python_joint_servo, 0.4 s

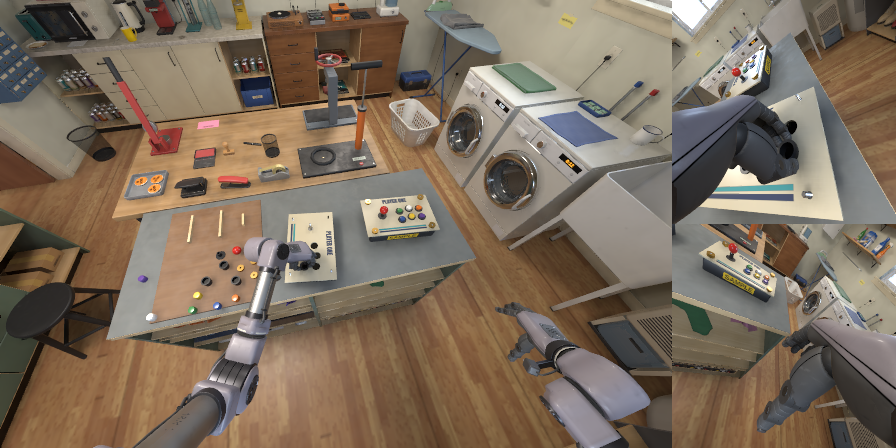R joints -30 65 126 28 -50 44, 399 -420 194, 0 0 -100, 100 0 0, 96, tips 15 -12 123, 26 105 124, 5 106 125, -16 106 122, -40 102 103. L joints 14 1 90 31 -81 -52, 518 193 72, 0 0 -100, -59 80 0, 26, tips 16 -25 124, 22 -67 125, 5 -66 125, -12 -43 56, -28 -41 50. Torso joints 775. Base. Head 11 57. Camera 228 14 855, 53 11 -84, 20 -98 0
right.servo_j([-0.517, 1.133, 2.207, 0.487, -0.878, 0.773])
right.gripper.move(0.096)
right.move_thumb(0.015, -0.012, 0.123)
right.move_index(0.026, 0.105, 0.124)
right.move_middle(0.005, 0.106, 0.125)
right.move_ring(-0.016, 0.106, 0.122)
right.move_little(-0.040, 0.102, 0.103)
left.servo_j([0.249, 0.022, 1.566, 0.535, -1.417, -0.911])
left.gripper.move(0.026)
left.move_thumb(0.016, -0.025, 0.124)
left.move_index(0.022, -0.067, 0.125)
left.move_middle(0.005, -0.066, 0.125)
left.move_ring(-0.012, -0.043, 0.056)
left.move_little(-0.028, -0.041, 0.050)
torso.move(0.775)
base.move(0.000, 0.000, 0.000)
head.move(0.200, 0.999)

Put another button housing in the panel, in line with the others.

right.servo_j([-0.518, 1.135, 2.207, 0.486, -0.877, 0.776])
left.gripper.move(0.029)
left.move_thumb(0.016, -0.024, 0.124)
left.move_index(0.022, -0.068, 0.125)
left.move_middle(0.005, -0.067, 0.125)
left.move_little(-0.028, -0.040, 0.051)
head.move(0.197, 1.000)
